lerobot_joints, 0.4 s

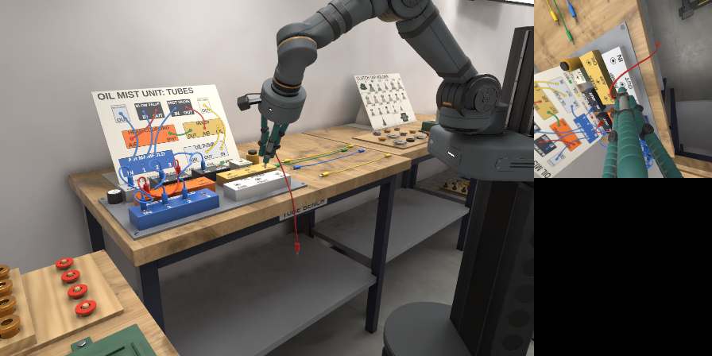R joints -53 37 38 85 -53 66 134, 625 117 942, 23 -43 -87, -85 35 -40, 15. Torso joints 715. Base. Camera 566 995 1184, 6 -94 -33, -100 -7 0
{"j1.pos": -53.2, "j2.pos": 36.9, "j3.pos": 38.1, "j4.pos": 84.6, "j5.pos": -52.9, "j6.pos": 65.8, "j7.pos": 134.2, "grip.pos": 12, "t1.pos": 715.4, "forward.pos": 0.0, "left.pos": 0.0, "turn_left.pos": 0.0}

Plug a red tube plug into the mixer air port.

{"j1.pos": -43.3, "j2.pos": 32.7, "j3.pos": 41.5, "j4.pos": 74.4, "j5.pos": -53.9, "j6.pos": 72.3, "j7.pos": 121.0, "grip.pos": 0, "t1.pos": 715.4, "forward.pos": 0.1, "left.pos": 0.1, "turn_left.pos": 0.0}
